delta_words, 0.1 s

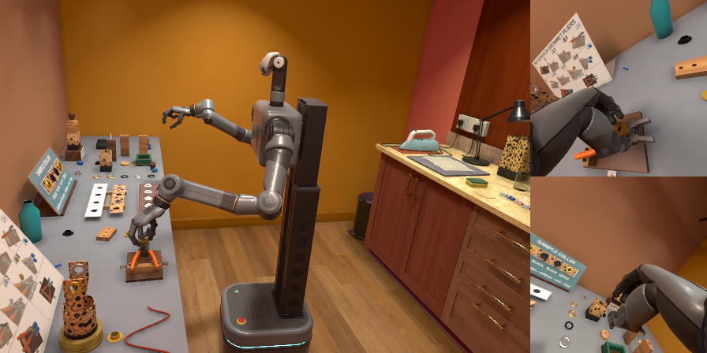R -463 500 2037, -58 82 -1, -82 -58 0, 26, tips 16 25 124, 25 68 124, 6 68 124, -13 40 66. L -370 734 1251, 0 100 1, 76 0 65, 34, tips 17 -22 123, 26 -72 124, 6 -73 125, -13 -40 67. Base. Camera 809, 3 34 94, 100 -9 0

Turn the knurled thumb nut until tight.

R right 0 close 1t500500500i500499500m500500500r500500499 L left 1 down 1 tipnear 1 ccw 26 close 1t500499500i500500500m500500500r500500500
